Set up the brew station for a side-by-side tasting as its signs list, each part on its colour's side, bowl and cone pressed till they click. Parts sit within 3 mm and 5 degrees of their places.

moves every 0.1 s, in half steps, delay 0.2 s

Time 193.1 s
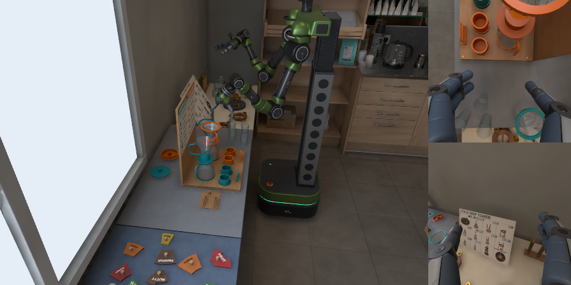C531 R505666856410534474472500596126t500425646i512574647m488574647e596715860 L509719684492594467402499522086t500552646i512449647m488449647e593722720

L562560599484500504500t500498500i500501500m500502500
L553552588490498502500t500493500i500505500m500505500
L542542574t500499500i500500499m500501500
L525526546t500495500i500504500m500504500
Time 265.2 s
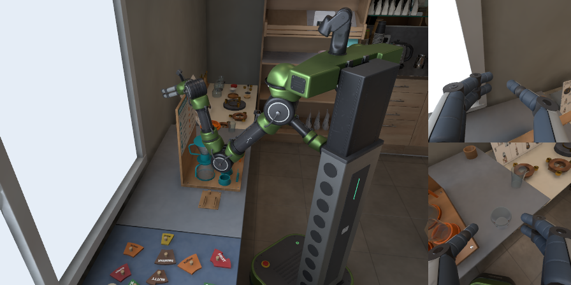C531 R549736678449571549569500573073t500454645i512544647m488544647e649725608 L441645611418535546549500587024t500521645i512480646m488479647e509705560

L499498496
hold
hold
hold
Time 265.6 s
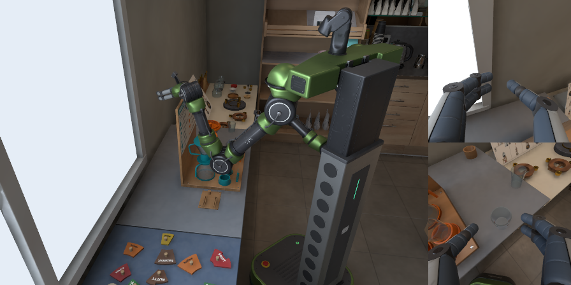C531 R549736678449571549569500572073t500454645i512544647m488544647e649725608 L437646608418534546549500587024t500521645i512480646m488479647e508705557

hold
L506496501
hold
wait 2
R498516509t500505500i500496500m500496500
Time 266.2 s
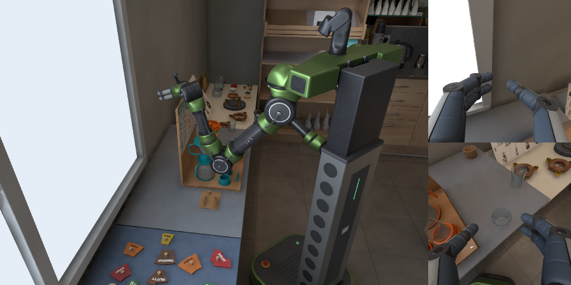C531 R549736678449571549569500572073t500454645i512544647m488544647e649725608 L437646608418534546548500587024t500521645i512480646m488479647e508705557

R491532516t500506500i500495500m500495500
R487546524i500495500
R483548524i500498500m500498500
R483548522t500507500i500495500m500495500
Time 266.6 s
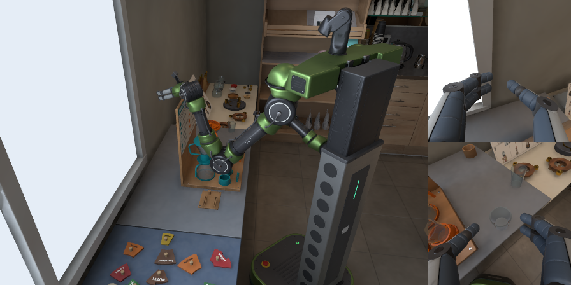C531 R549739679449571549569500572067t500457645i512542647m488542647e649725608 L437646608418534546548500587024t500521645i512480646m488479647e508705557

R482544521t500503500i500498500m500498500
R485536516t500500501i500499500
R489528513t500497500
Rt500498500
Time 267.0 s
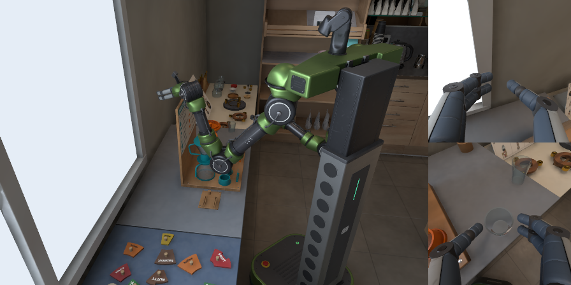C531 R545748684449571549569500573057t500463645i512538647m488538647e647725610 L437646608418534546548500587024t500521645i512480646m488479647e508705557

R499506502
hold
Rt500504500i500496500m500496500
Rt500505500i500495500m500495500
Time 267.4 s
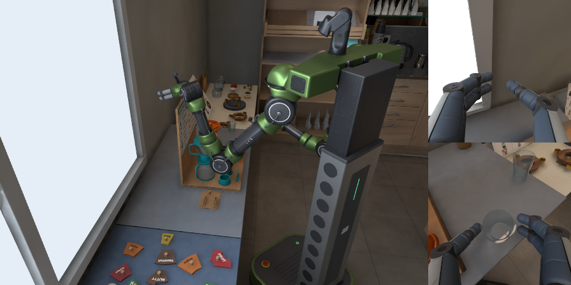C531 R543751685449571549569500572060t500461645i512538647m488538647e645725612 L437646608418534546548500587024t500521645i512480646m488479647e508705557

Rt500505500i500495500m500495500
Rt500505500i500495500m500495500
Rt500505500i500495500m500495500
Rt500505500i500495500m500495500
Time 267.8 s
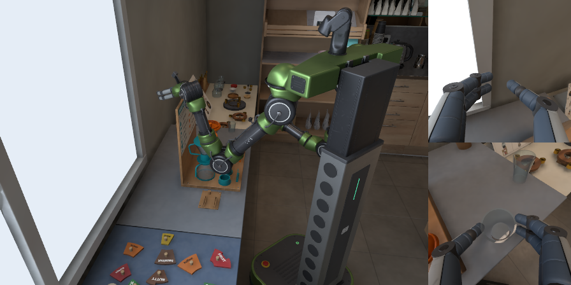C531 R543751685449571549569500572051t500465645i512534647m488533647e645725612 L437646608418534546548500587024t500521645i512480646m488479647e508705557

Rt500499500i500499500m500494500
Rt500501500m500499500
Rt500506499i500495499m500496499
Rt500513497i500492498m500494498
Rt500515496i500489497m500490497
Ri500489498
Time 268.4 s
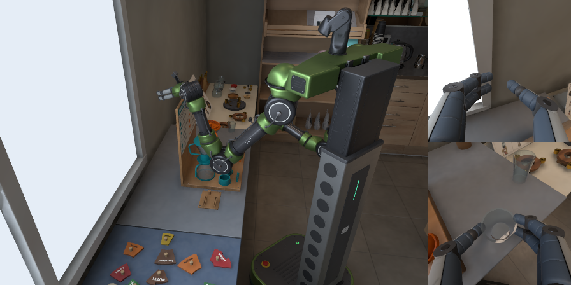C531 R543751685449571549569500572046t500467646i512531647m488529647e645725612 L437646608418534546548500587024t500521645i512480646m488479647e508705557

Rm500489498
Ri500489498
hold
hold
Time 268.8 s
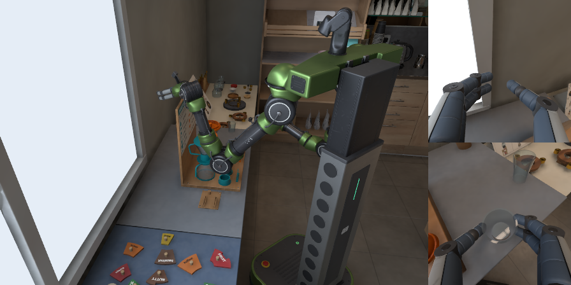C531 R543751685449571549569500572043t500470645i512531647m488529647e645725612 L437646608418534546548500587024t500521645i512480646m488479647e508705557

R503474487500498502500
R501450469
R499436434500494500500
R498438404500492500500
R498442385500488500500
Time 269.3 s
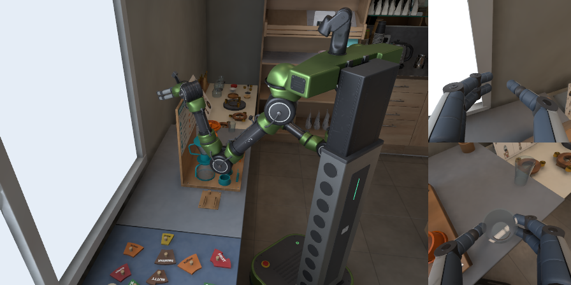C531 R543746682448570548568500573043t500470645i512531647m488529647e646725611 L437646608418534546548500587024t500521645i512480646m488479647e508705557

R495446380500484500500
R491448379500478500500
R487450380500474500500
R481452381498468500500
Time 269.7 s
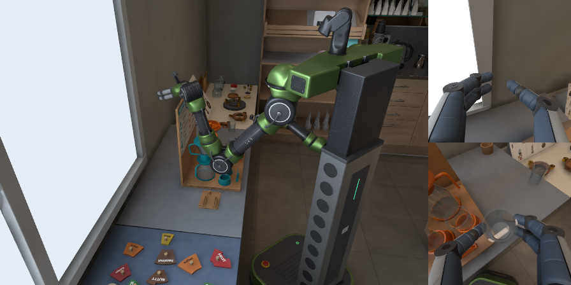C531 R542736662445571544562499578043t500470645i512531647m488529647e651725606 L437646608418534546548500588024t500521645i512480646m488479647e508705557

R473454383498464500500
R461458384499460502500
R451464386500460502500
R438480391500460500500
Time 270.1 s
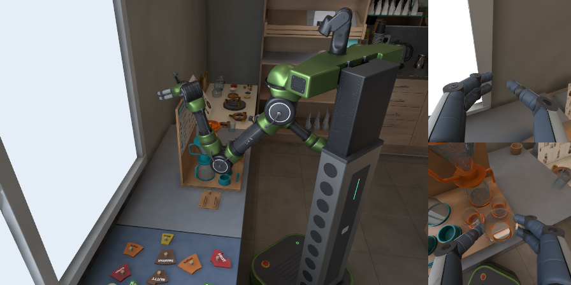C531 R537727640437571532546500589043t500470645i512531647m488529647e652725605 L437646608418534546548500588024t500521645i512480646m488479647e508705557

R431498395500460500500
R424518403498464500500
R428538410498468500500
R443554431498474500500
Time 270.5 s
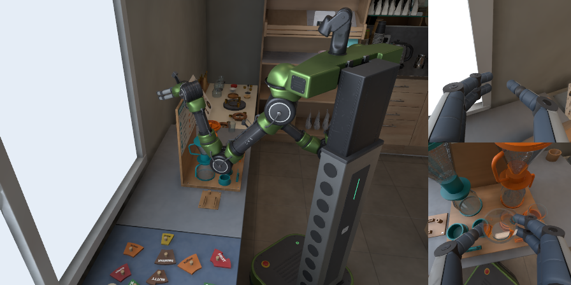C531 R525725620431571517523499597043t500470645i512531647m488529647e643725607 L437646608418534545548500588024t500521645i512480646m488479647e508705557

R461560454500480500500
R480544476500488500500
hold
R501504498499498502500
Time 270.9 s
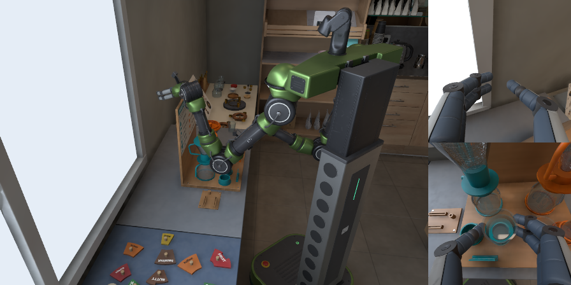C531 R514734608430571506507499600043t500470645i512531647m488529647e636724608 L437646608418534546548500588024t500521645i512480646m488479647e508705557

hold
hold
R502502501
R500508502
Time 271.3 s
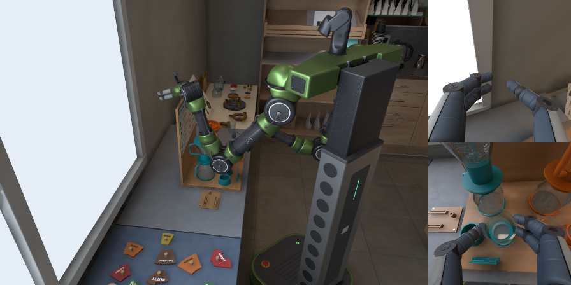C531 R514736607429570504506500600043t500470645i512531647m488529647e635724608 L437646608418534546548500587024t500521645i512480646m488479647e508705557

R502516501
R502524501
R504528499
R502528500
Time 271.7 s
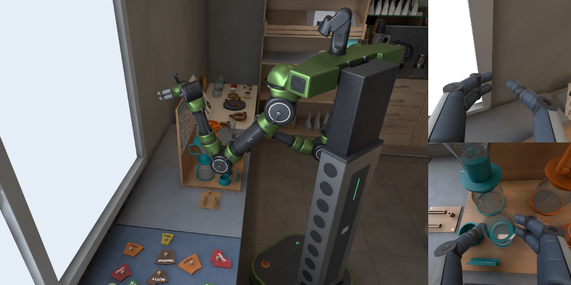C531 R514738607429570504506500600043t500470645i512531647m488529647e636724608 L437646608418534546548500587024t500521645i512480646m488479647e508705557

R504530499
R502528500
R502518500
hold
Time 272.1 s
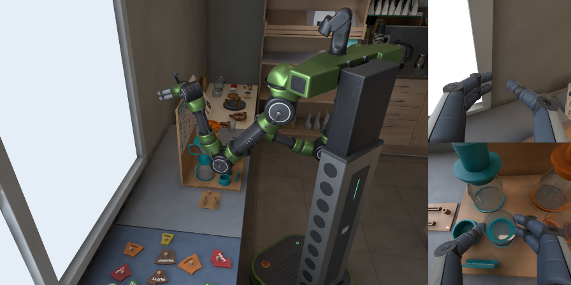C531 R514744607429570504506500600043t500470645i512531647m488529647e637724607 L437646608418534546548500587024t500521645i512480646m488479647e508705557

hold
hold
Rt500509498i500491498m500491498
Rt500503500i500497500m500497500
Rt500499500i500501500m500501500
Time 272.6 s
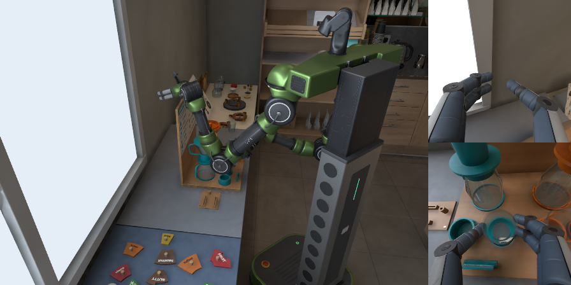C531 R514745608429570504506500600043t500470645i512531647m488529647e638724607 L437646608418534546548500587024t500521645i512480646m488479647e508705557

Rt500498500i500502500m500502500
Rt500497500i500503500m500503500
Rt500496500i500504500m500504500
Rt500491500i500508500m500509500
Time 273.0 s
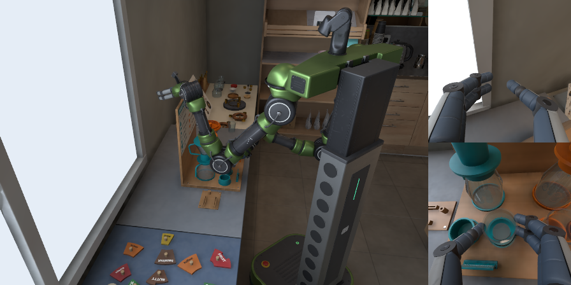C531 R514745607429570504506500600047t500468645i512533647m488531647e638724607 L437646608418534546548500587024t500521645i512480646m488479647e508705557

Rt500493501i500506500
Rm500505500
Rt500499500
hold
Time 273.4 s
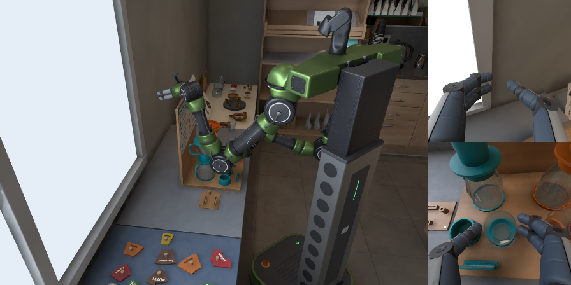C531 R514745607429570504506500600062t500460646i512539647m488539647e638724607 L437646608418534546548500587024t500521645i512480646m488479647e508705557

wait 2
R516480498t500499500 L508496472
R531460499 L511496442498500499500
R544444504500500498500 L516496408497502497500
R553442515500502498500t500496500i500504500m500504500 L519498389497502495500
R569454542499504496500t500495500i500505500m500505500 L524506380
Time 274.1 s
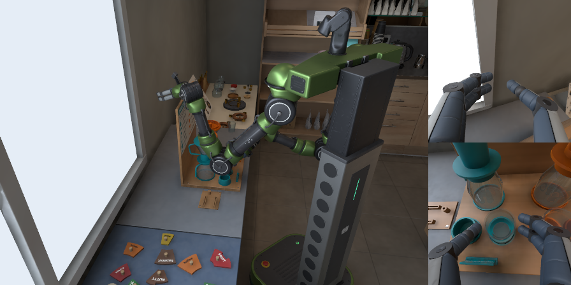C531 R516743607429570504506500600063t500459645i512540647m488539647e639724607 L438646604418535545548500587024t500521645i512480646m488479647e507706554

R583468567501506496500 L525514379497502497500
R592478588501510494500 L529530387
R593484593501512494500 L533548394500500500500
R596488595499516494500 L536570408503500503500
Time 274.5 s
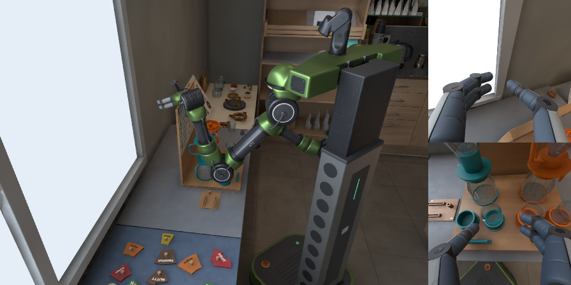C531 R527734614430572505508500600071t500455645i512544647m488543647e645725607 L441647583419537546550500587024t500521645i512480646m488479647e507707541

R596490595499518494500 L539584421503498505500
R596490595499520494500 L540596435504498507500
R596490595500522492500 L540602442504498507500
R597492592500526492500 L538604442
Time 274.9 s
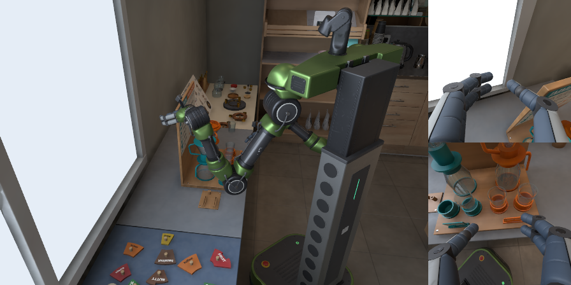C531 R544731631434574510516501599073t500454645i512544647m488544647e654725604 L447658565419536546550500587024t500521645i512480646m488479647e521715532

R599492592500528492500 L535598439500498500500
R599492590499530494500 L529584440
R600490588499532494500 L525564447497498497500
R600490588499536494500 L515538466
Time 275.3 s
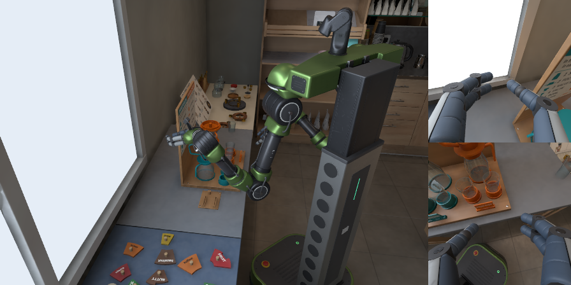C531 R560730645438577518529501596073t500454645i512544647m488544647e657725600 L452675556418532547549500587024t500521645i512480646m488479647e544723533

R602492587499538494500 L509516484
R604492585499542494500
R605492582499542494500
R607492582499544496500
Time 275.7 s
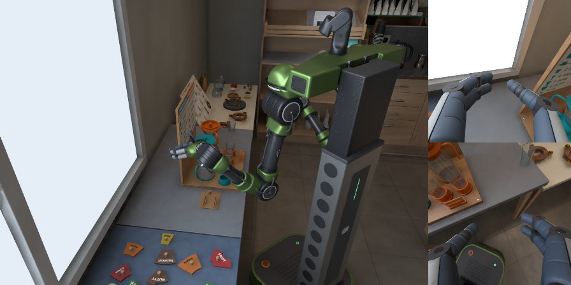C531 R580728663447579530550501587073t500454645i512544647m488544647e657725597 L456686547418534545548500588024t500521645i512480646m488479647e551724534

R607492582500546498500
R609492580500546500500
R610492577502546500500
R612494577504544501500
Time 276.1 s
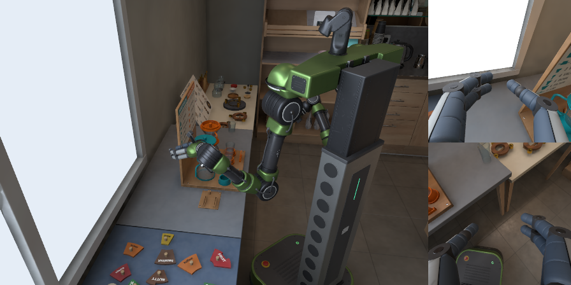C531 R599727678458581541571501571073t500454645i512544647m488544647e655725595 L456686547418534545548500588024t500521645i512480646m488479647e551724534

R612496575506544501500
R612498575509540502500
R612498575511538504500
R612500577513536505500
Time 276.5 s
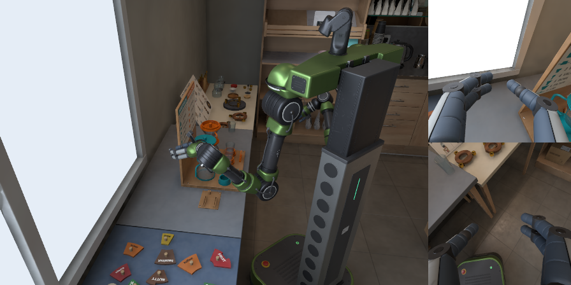C531 R617726690468580551585501552073t500454645i512544647m488544647e653725597 L456686547418534545548500588024t500521645i512480646m488479647e551724534

R611502573515534505500
R599502565515528503500
R582502555513522501500
R553502535508514500500
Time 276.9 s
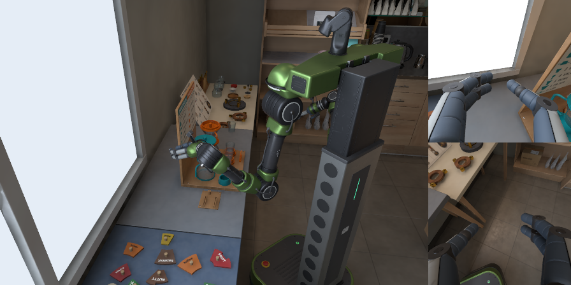C531 R639726705480575563596501529073t500454645i512544647m488544647e652725601 L456686547418534545548500588024t500521645i512480646m488479647e551724534

R526500516
hold
hold
hold
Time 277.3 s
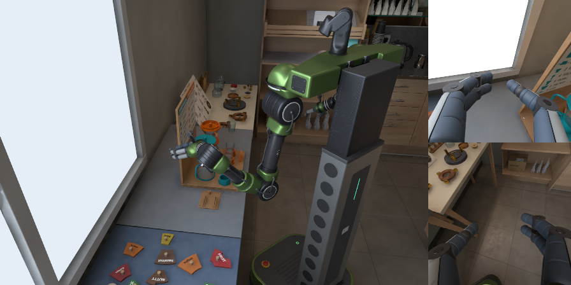C531 R651726713486571569598500520073t500454645i512544647m488544647e653725604 L456686548418534545548500588024t500521645i512480646m488479647e551724534

hold
hold
L500500500
hold
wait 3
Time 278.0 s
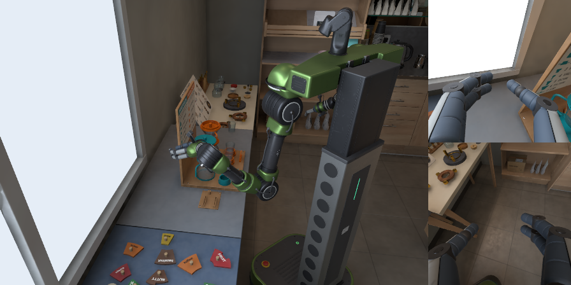C531 R651726713487571569598500519073t500454645i512544647m488544647e653725604 L456686548418534545548500588024t500521645i512480646m488479647e551724534

B500501506
B501501516
B501501527
B502502537
B503503547
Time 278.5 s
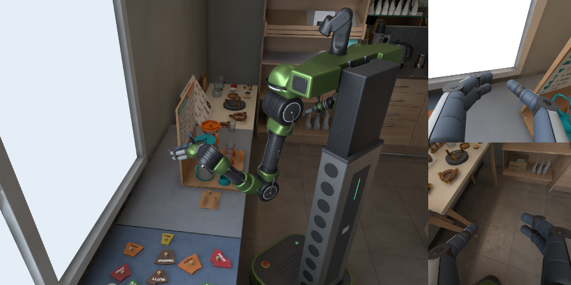C531 R647726713485571569598500521073t500454645i512544647m488544647e651725605 L456686544417534543546500589024t500521645i512480646m488479647e551724533

B504503556
B504503563
B504503569
B504504574
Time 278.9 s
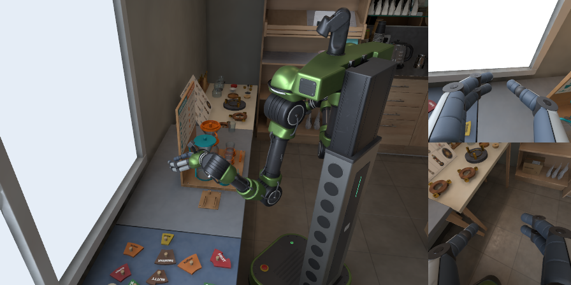C531 R623726716476571566594500535073t500454645i512544647m488544647e643725609 L458686522411534531534500594024t500521645i512480646m488479647e554724524

B504504577
B504504578
B504504577
B504504574
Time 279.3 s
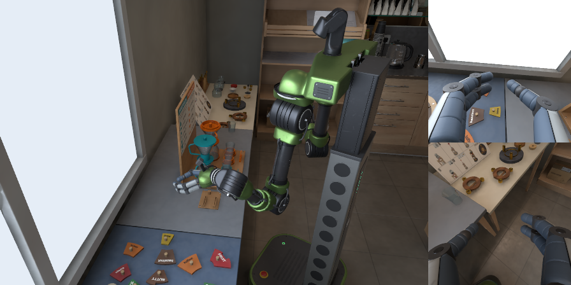C531 R585726713462571559584500555073t500454645i512544647m488544647e628725613 L467686487407534511512500599024t500521645i512480646m488479647e560724510

B504504571
B504503566
B504503559
B503502550
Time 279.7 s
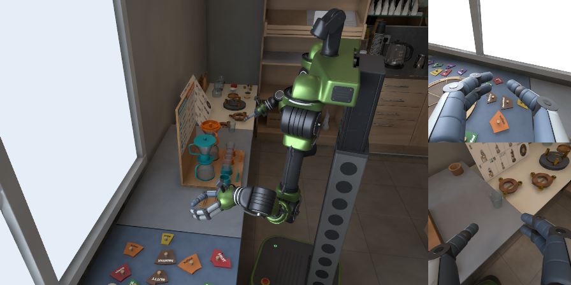C531 R548726702449571549569500572073t500454645i512544647m488544647e612725614 L484686454407534490489500599024t500521645i512480646m488479647e570724498

B502502541
B502502531
B502501520
B501500509
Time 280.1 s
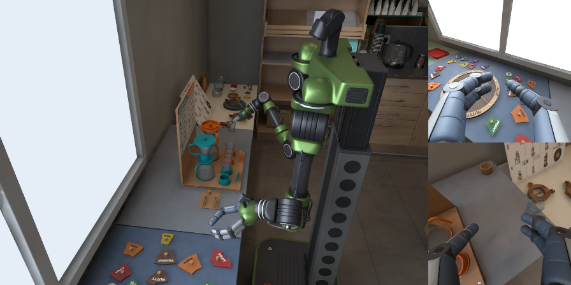C531 R524726689442571540557500582073t500454645i512544647m488544647e601725613 L500686435409534475473500596024t500521645i512480646m488479647e578724492

hold
hold
hold
hold
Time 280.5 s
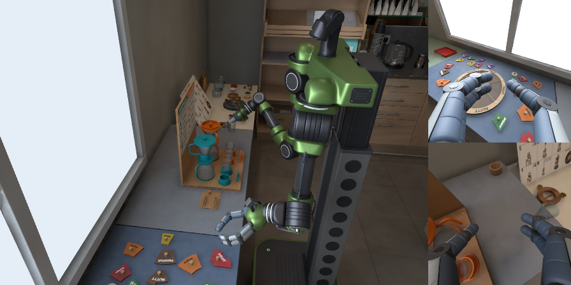C531 R518726685440571538554500584073t500454645i512544647m488544647e598725612 L504686430410534471470500595024t500521645i512480646m488479647e580724490

hold
R508506527497508495500
R517514558494516491500
R525522589489526486500
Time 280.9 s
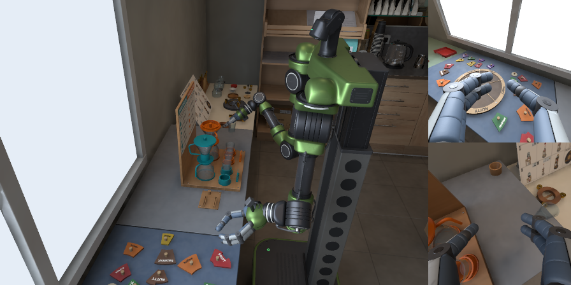C531 R518726685440571538554500584073t500454645i512544647m488544647e598725612 L504686430410534471470500595024t500521645i512480646m488479647e580724490

R529528608486532483500
R533530618483534481500
R533530618483534481500
R530526604484532485500
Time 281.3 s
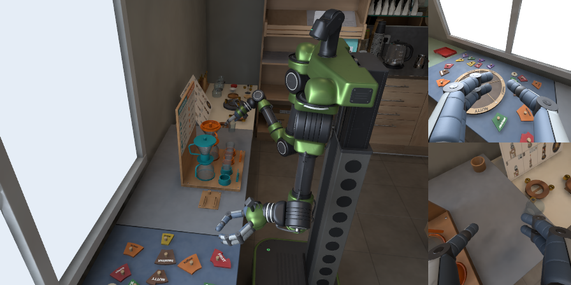C531 R522730699451577541565500576073t500454645i512544647m488544647e594725620 L504686430410534471470500595024t500521645i512480646m488479647e580724490

R526520584487526489500
R516512552492516492500
R508504525497508497500
R503500505
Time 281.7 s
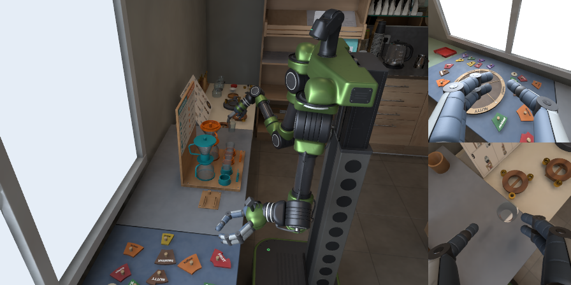C531 R528735718467586540578501562073t500454645i512544647m488544647e590722634 L504686431410534471470500595024t500521645i512480646m488479647e580724490

hold
hold
R497520507t500505500i500495500m500496500
R493542516502500500500
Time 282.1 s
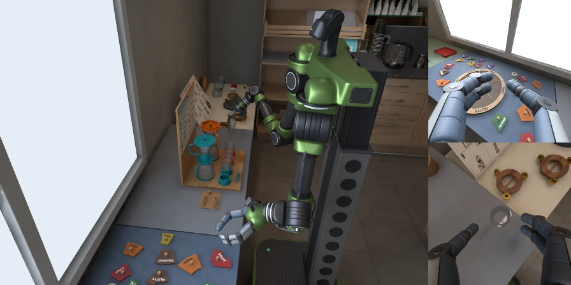C531 R529736721470587540580500559073t500454645i512544647m488544647e589722636 L504686431410534471470500595024t500521645i512480646m488479647e580724490

R490558521t500505500m500496500
R488560521i500499500
R488554519t500507499i500495499m500495499
R491542514t500503500i500498500m500498500
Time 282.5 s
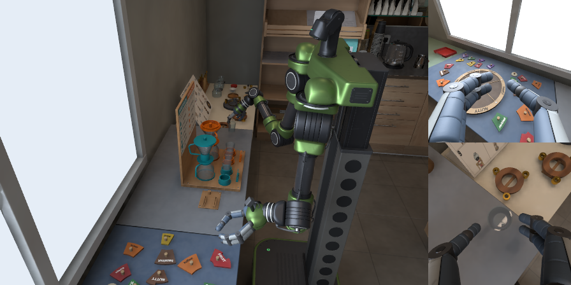C531 R528742724470587540580500559065t500459645i512540647m488541647e589722636 L504686431410534471470500595024t500521645i512480646m488479647e580724490

R496526507t500508499i500493499m500494499
Rt500498500i500501500m500501500
Ri500501500m500501500
Rt500504500i500496500m500496500
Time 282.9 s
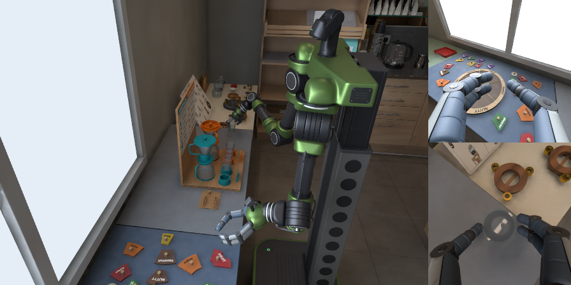C531 R526750727470586541580500559056t500464645i512537647m488537647e588722637 L504686431410534471470500595024t500521645i512480646m488479647e580724490

Rt500505500i500495500
Rm500495500
Rt500504500i500495500m500495500
Rt500504500i500495500m500495500
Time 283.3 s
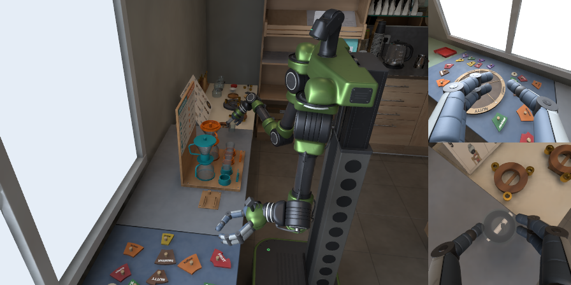C531 R526751727470586541580500559051t500466645i512534646m488534646e588722637 L504686431410534471470500595024t500521645i512480646m488479647e580724490

Rt500499500i500500501m500495500
Rt500501500i500499500m500499500
Rt500507499i500495499m500496499
Rt500513497i500491498m500493498
Rt500514497i500490498m500491498
Rt500513497i500489498m500490498
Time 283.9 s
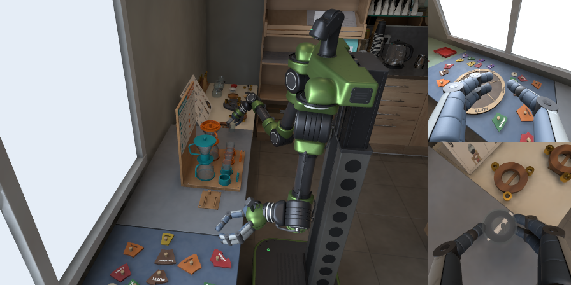C531 R526751727470586541580500559046t500468645i512531647m488530647e588722637 L504686431410534471470500595024t500521645i512480646m488479647e580724490

hold
hold
R503468497505498503500
R504436489510496508500
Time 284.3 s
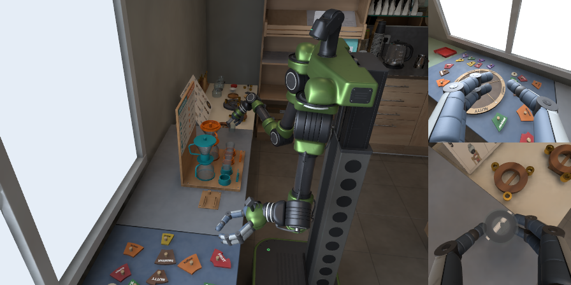C531 R526751727470586541580500559043t500470645i512531647m488530646e588722637 L504686431410534471470500595024t500521645i512480646m488479647e580724490

R504412464515494511500
R504406436515490513500
R499418406510486508500
R495436388503484503500
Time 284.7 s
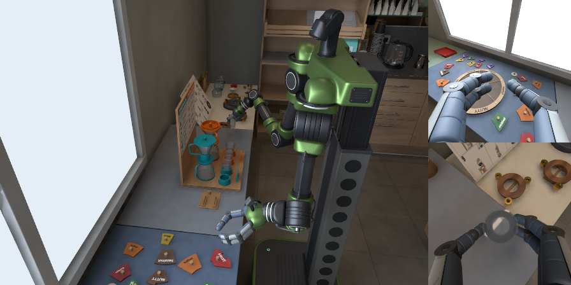C531 R526740723465582545579499561043t500470645i512531647m488530646e589722635 L504686431410534471470501595024t500521645i512480646m488479647e580724490

R492454377495484497500
R491466373492484494500
R488474369490484490500
R486478368487484489500
